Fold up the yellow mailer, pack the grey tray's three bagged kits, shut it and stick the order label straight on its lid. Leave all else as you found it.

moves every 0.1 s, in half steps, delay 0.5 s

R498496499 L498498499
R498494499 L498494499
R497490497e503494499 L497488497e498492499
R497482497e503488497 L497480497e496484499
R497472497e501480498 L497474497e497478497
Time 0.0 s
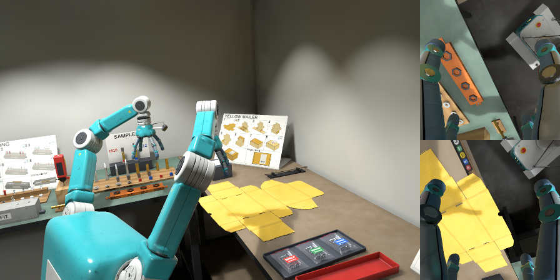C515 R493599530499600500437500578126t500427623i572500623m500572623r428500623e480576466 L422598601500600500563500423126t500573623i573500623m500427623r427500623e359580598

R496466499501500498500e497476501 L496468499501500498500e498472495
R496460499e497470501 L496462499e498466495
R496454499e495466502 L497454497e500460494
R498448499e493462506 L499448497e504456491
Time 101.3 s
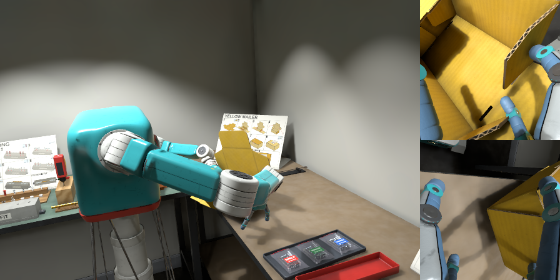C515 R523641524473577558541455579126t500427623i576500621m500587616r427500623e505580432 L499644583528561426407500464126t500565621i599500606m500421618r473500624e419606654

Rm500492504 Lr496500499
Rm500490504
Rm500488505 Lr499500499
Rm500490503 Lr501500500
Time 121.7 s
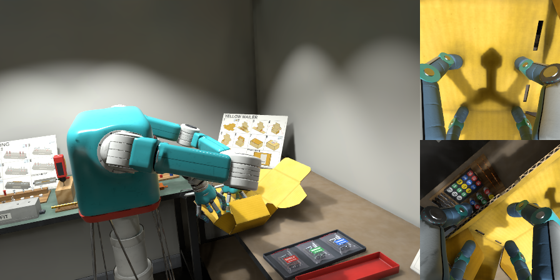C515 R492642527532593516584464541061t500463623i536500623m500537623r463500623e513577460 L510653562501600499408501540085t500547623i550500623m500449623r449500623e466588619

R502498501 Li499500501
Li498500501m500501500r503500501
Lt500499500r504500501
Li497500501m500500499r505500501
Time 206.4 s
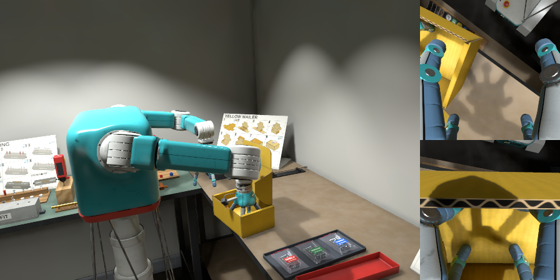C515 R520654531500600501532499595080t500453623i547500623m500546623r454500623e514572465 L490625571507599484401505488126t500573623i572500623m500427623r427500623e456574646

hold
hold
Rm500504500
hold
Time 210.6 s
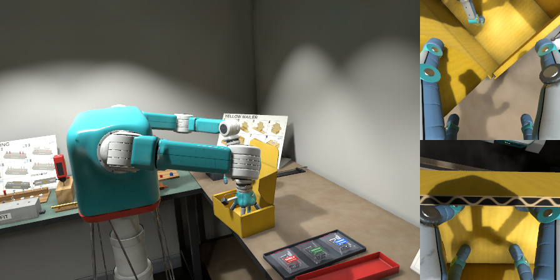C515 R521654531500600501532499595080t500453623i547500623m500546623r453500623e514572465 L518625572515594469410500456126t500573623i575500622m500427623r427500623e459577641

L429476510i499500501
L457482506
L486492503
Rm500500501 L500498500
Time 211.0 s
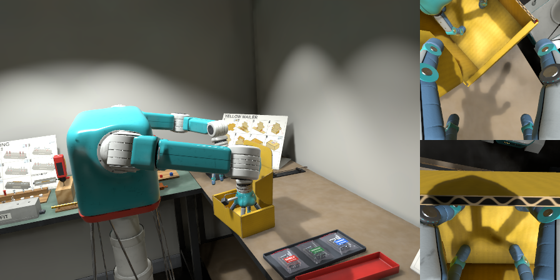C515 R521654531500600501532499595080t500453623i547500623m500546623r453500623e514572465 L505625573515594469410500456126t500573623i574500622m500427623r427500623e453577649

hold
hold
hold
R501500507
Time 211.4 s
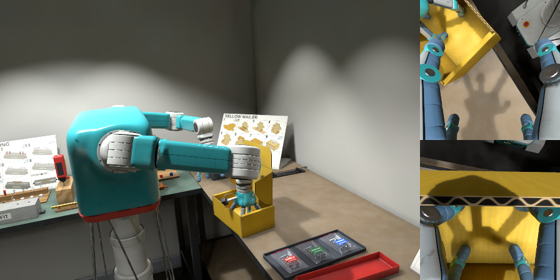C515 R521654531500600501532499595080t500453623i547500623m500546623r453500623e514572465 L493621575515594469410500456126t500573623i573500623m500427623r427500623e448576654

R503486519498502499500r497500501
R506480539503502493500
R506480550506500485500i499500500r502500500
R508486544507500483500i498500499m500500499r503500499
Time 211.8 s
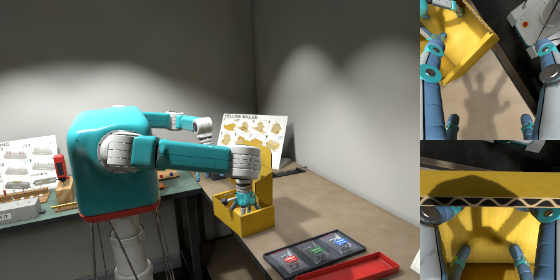C515 R521654531500600501532499595080t500453623i547500623m500546623r453500623e514572465 L493621574515594469410500456126t500573623i573500623m500427623r427500623e448576653

R514490534505500487500
R527494524503498493500
R540496518501496498500
R543498515502496501500
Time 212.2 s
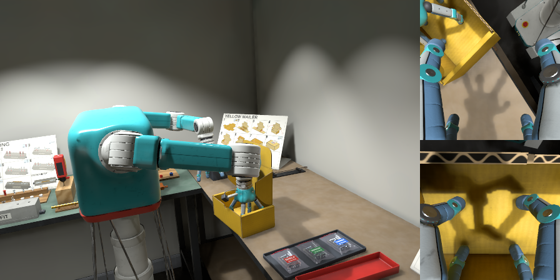C515 R522651538505600502532496595080t500453623i548500624m500546624r450500624e514571470 L493621575515594469410499456126t500573623i573500623m500427623r427500623e449576653

R544498513502496501500
R546498514500496500500
R542498515500496500500
R525496508
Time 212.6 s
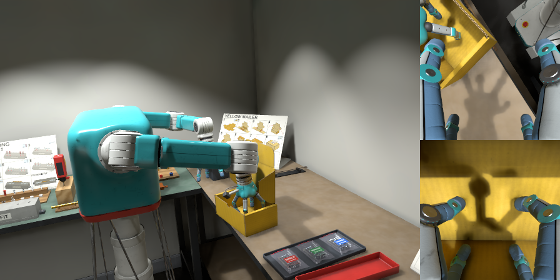C515 R528650544511599505531492595080t500453623i546500623m500546623r453500623e513571475 L493621575515594469410499456126t500573623i573500623m500427623r427500623e449576653

R507496503
hold
hold
R498498499
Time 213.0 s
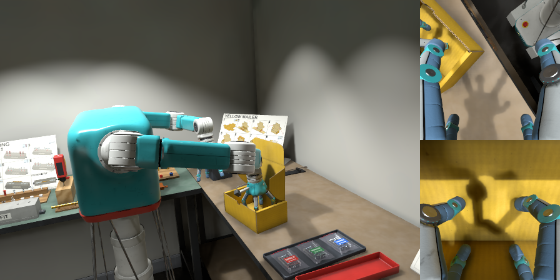C515 R538651548510599506528492596080t500453623i546500623m500546623r453500623e512573480 L493621575515594469410499456126t500573623i573500623m500427623r427500623e449576653

hold
R497498497
hold
R496496499
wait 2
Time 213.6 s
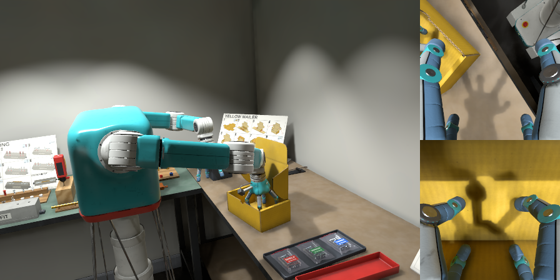C515 R539650548510599506528492596080t500453623i546500623m500546623r453500623e512573481 L493621575515594469410499456126t500573623i573500623m500427623r427500623e448576653

hold
L498496499
R498496499e502496501 Le502500501
Re505500498 Le504504501
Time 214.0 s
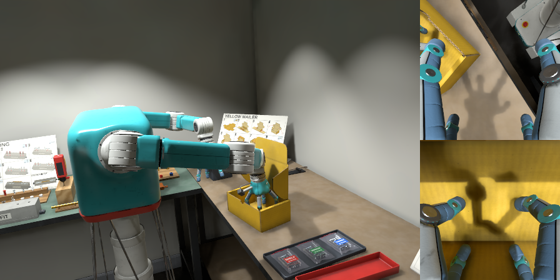C515 R539650548510599506528492596080t500453623i546500623m500546623r453500623e512573480 L493621575515594469410499456126t500573623i573500623m500427623r427500623e448576653

Re506508496 L498496499e506510502
Re507512494 Le506514502
Re507514492 Le506516502
Re507516492 Le506518502
Re507516494 Le506518502
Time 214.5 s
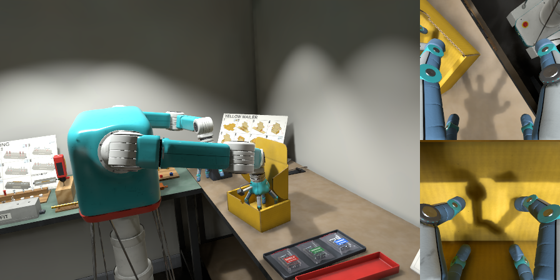C515 R539650548511599506528491596080t500453623i546500623m500546623r453500623e512573480 L493621575515594469410499456126t500573623i573500623m500427623r427500623e449576654

R500496500e506514496 Le506516500
Re504514495 L498498499e506514500
R498498499e503510497 Le504510501
R498498499e501506496 L498498499
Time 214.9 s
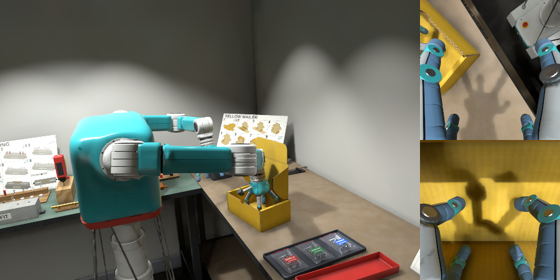C515 R539650548510599506528491596080t500453623i546500623m500546623r453500623e514576479 L493621575515594469410499456126t500573623i573500623m500427623r427500623e450580654

hold
hold
R485494483494498510500t500498500i503500500m500503500r497500500
R474484472487498521500t500489500i511500500m500511500r489500500
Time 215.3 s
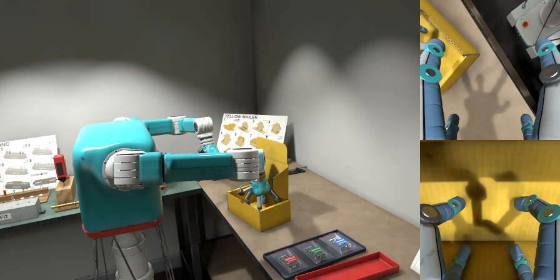C515 R539650548510599506528491596080t500453623i546500623m500546623r453500623e515578478 L493621575515594469410499456126t500573623i573500623m500427623r427500623e451582654

R476450480490500515500t500485500i515500500m500515500r485500500
R481420493
R484412498m500507500 L498498499
R481424494
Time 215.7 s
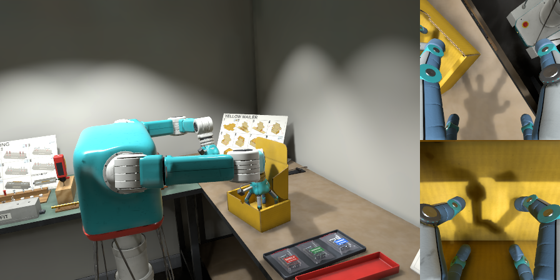C515 R539650547510599505527492596080t500453623i546500623m500546623r453500623e515579477 L493621575515594469410500456126t500573623i573500623m500427623r427500623e451583654

R463440479499502502500e502460473
R450456463500506500500i501500500
R461476452500520500500
R482494448500532500500
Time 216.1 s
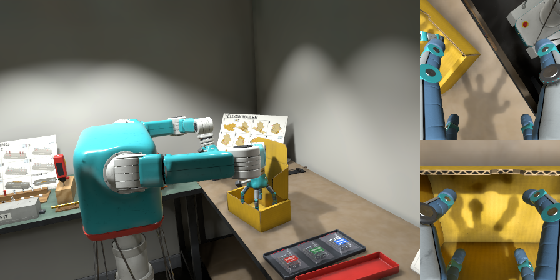C515 R534638544501600500527500596108t500439623i560500623m500560623r439500623e516571475 L493621575515594469410499456126t500573623i573500623m500427623r427500623e451583654

R495502444500536500500
R499502444500536500500
R502500442500538500500
R503500443500538500500
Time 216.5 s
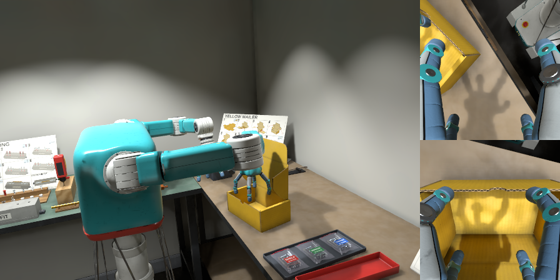C515 R526627538501600500531500595111t500438623i562500623m500562623r438500623e516565466 L493621575514594469410499456126t500573623i573500623m500427623r427500623e451583654

R507498445500538500500
R509498445499536502500e489492452
R511498446499536502500e487490452
R515496448500538500500
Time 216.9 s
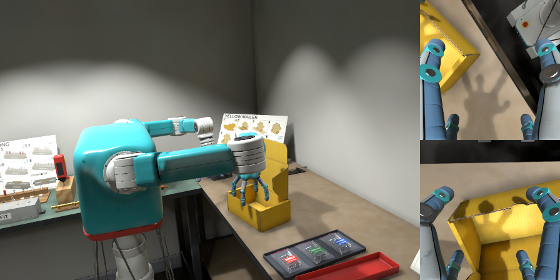C515 R525628526501600500556500583111t500438623i562500623m500562623r438500623e516564454 L493621575514594469410499456126t500573623i573500623m500427623r427500623e451583654

R519498447500538500500
R523500449500536500500
R524500451500536500500
R524500451500538500500
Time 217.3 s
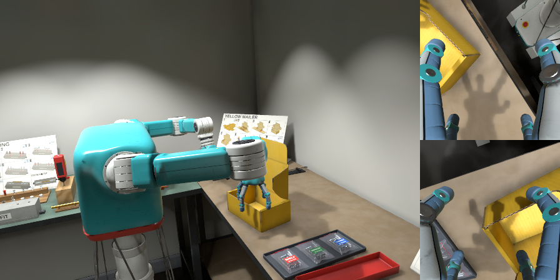C515 R527628514500600500576500564111t500438623i562500623m500562623r438500623e513563443 L493621575514594469410499456126t500573623i573500623m500427623r427500623e452583654

R523502449500538500500
R521502448498536499500
R519502447499536497500
R516500448501538498500
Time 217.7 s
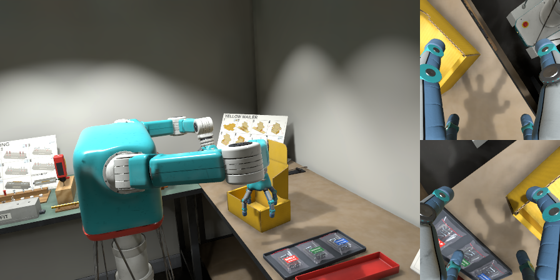C515 R532628502500600500593500537111t500438623i562500623m500562623r438500623e510562434 L493621575514594469410499456126t500573623i573500623m500427623r427500623e451583654

R516500448500538500500
R517502447500536500500e483494474
R515502446500536500500e481492473
R513500445500538500500e478494469
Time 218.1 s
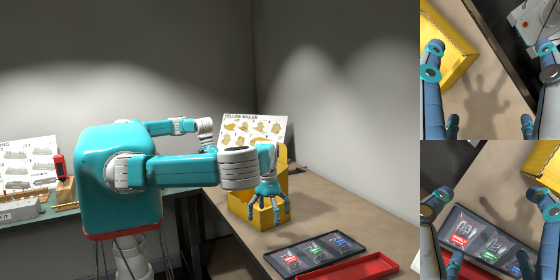C515 R537629492500600499599500513111t500438623i562500623m500562623r438500623e507562427 L493621575515594469410499456126t500573623i573500623m500427623r427500623e451583654

R513500445500538500500e479494472
R514500450500534500500e483498478
R507498471500520500500
hold
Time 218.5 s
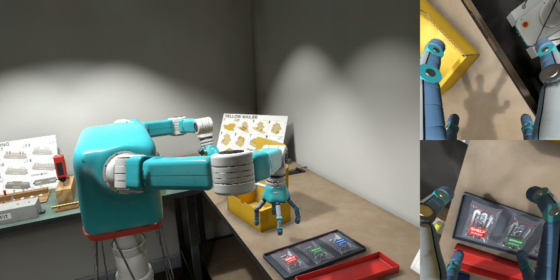C515 R541630481500600500599500485111t500438623i562500623m500562623r438500623e503561420 L493621575514594469410499456126t500573623i573500623m500427623r427500623e451583654

hold
R498498499
R498504499
R501536498
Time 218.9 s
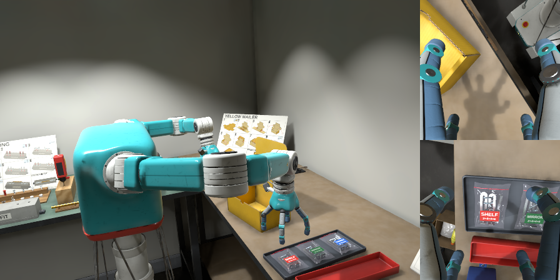C515 R544630470500600500592500460111t500438623i562500623m500562623r438500623e499561416 L493621575514594469410499456126t500573623i573500623m500427623r427500623e452583654

R503568499
R503576499
R500566500
R498550499
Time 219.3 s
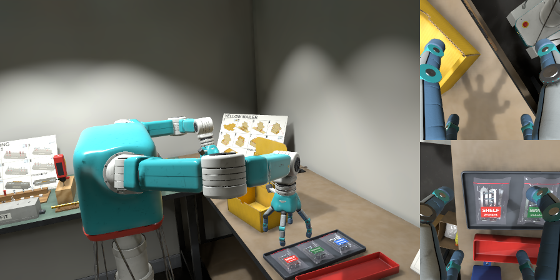C515 R544631469500600500591500459111t500438623i562500623m500562623r438500623e499561416 L493621575515594469410499456126t500573623i573500623m500427623r427500623e452583654

R498538499
R498530499
R498524499
R498512499
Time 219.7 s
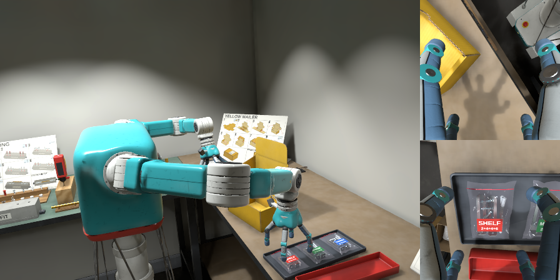C515 R545646469500600500591500459111t500438623i562500623m500562623r438500623e501568417 L493621575515594469410499456126t500573623i573500623m500427623r427500623e452583654

R498502499
hold
hold
R498504499501500498500
